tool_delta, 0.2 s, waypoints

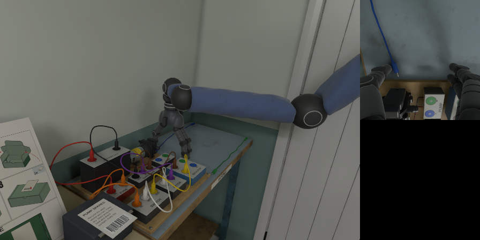R -6 457 923, 2 100 -2, 83 -3 -56, 141, tips 0 -82 176, 15 81 178, -15 81 178. Base. Camera 1304, 3 33 94, 100 -8 0

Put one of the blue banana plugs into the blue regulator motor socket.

R500499490499500500499t500500500i500501500m500500500 B500500500
